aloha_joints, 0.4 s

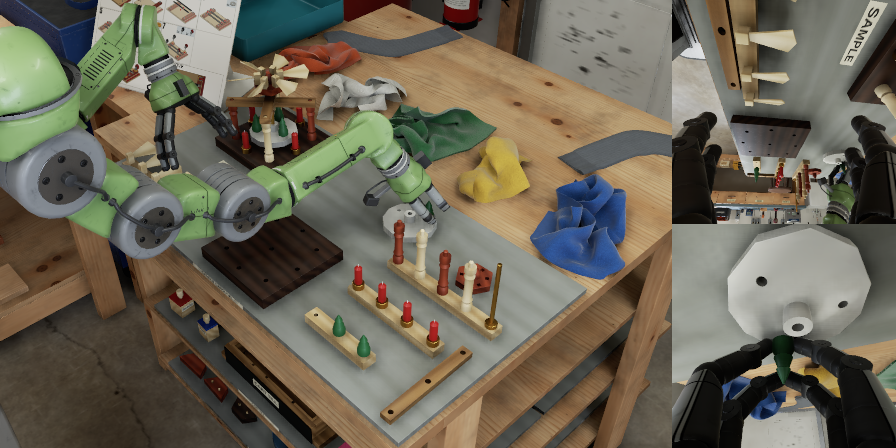R joints -2 35 18 39 145 72 98, 768 -230 911, 52 -21 -83, 38 93 0, 16, tips 18 -16 146, 18 16 146, -18 6 143, -18 -6 143. L joints 10 -17 74 57 152 149 -53, 489 143 1008, 5 -50 -87, 100 9 0, 126, tips 18 74 147, 18 -74 147, -18 -74 147, -18 74 147. Torso joints 770. Base. Camera -177 -999 1885, 51 57 -64, 73 -68 -2
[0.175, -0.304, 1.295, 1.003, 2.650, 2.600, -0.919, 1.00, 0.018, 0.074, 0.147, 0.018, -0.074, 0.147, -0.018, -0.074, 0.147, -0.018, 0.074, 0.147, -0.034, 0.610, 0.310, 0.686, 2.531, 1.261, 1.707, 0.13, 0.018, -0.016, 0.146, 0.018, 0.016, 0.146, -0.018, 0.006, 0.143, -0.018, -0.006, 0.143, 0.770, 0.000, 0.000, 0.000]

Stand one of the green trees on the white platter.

[0.175, -0.309, 1.300, 1.006, 2.647, 2.604, -0.921, 1.00, 0.018, 0.074, 0.147, 0.018, -0.074, 0.147, -0.018, -0.074, 0.147, -0.018, 0.074, 0.147, -0.035, 0.587, 0.328, 0.709, 2.525, 1.276, 1.699, 0.15, 0.018, -0.018, 0.147, 0.018, 0.018, 0.146, -0.018, 0.008, 0.144, -0.018, -0.008, 0.144, 0.770, 0.000, 0.000, 0.000]
